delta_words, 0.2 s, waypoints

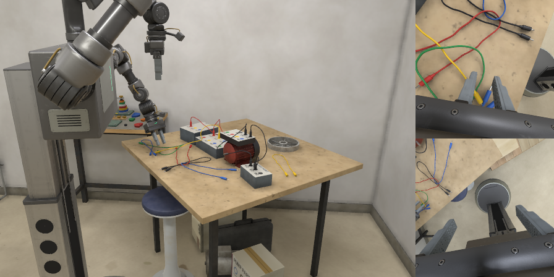R -180 185 1226, 0 100 0, 10 0 -99, 110. L -258 630 1702, 37 85 -36, -70 0 -71, 29. Base. Camera 709, 0 34 94, 100 0 0

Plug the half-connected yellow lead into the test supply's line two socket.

R near 1 tipaway 0 L up 1 tipaway 0 B500500500
